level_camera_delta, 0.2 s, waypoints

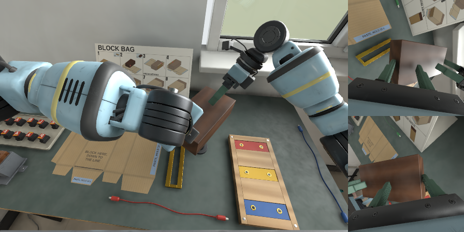R 144 348 390, -47 88 -6, 52 33 79, 80. L 32 350 263, 21 82 53, 64 -52 56, 53. Base. Head 0 49. Camera 563, 0 75 66, 100 0 0

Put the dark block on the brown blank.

R494500494498497502498 L504497506503500497498 B500501501
